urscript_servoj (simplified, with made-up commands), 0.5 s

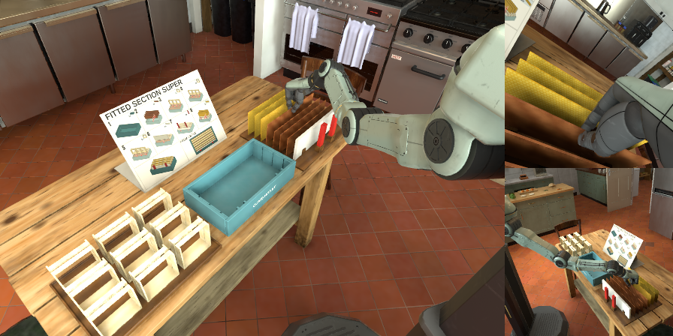R joints 14 51 43 26 -60 -41, 869 -102 116, 9 3 -100, 93 35 9, 0, tips 19 46 149, 23 64 151, 8 53 82, -14 49 73. Torso joints 617. Base. Camera -170 447 871, 68 -25 -69, -32 -95 2
servoj([0.2522, 0.8887, 0.7567, 0.4591, -1.0502, -0.7182])
rq_move(255)
set_thumb([0.019, 0.046, 0.149])
set_index([0.023, 0.064, 0.151])
set_middle([0.008, 0.053, 0.082])
set_ring([-0.014, 0.049, 0.073])
set_torso([0.617])
set_base([0.000, 0.000, 0.0000])

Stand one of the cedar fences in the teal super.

servoj([0.2195, 0.8389, 1.1105, 0.3872, -1.3163, -0.5525])
set_thumb([0.020, 0.051, 0.147])
set_index([0.023, 0.058, 0.149])
set_ring([-0.014, 0.050, 0.073])
set_base([0.000, 0.000, -0.0004])
